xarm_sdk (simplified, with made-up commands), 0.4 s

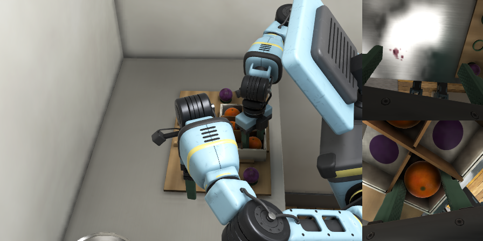R 374 -167 970, -1 -1 -100, -60 -80 1, 52. L 467 174 1158, 0 0 -100, 0 -100 0, 110. Base. Camera 249 972 2074, 22 -71 -66, -97 -24 -6
right.set_servo_cartesian([374.5, -167.3, 970.4, 179.4, 0.1, -36.8])
right.set_gripper_position(402)
left.set_servo_cartesian([467.2, 174.2, 1158.2, 180.0, 0.0, 0.0])
left.set_gripper_position(850)
base.move(0.0, 0.0, 0.0)

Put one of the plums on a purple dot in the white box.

right.set_servo_cartesian([374.4, -167.2, 990.5, 179.4, 0.1, -36.8])
